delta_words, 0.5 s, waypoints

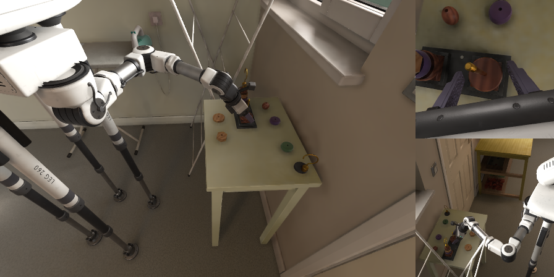R 161 532 648, 54 82 22, 36 1 -93, 74. Base. Camera 580, -1 73 69, 100 2 0

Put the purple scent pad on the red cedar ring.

R right 26 up 46 near 1 tipright 1 B500500500
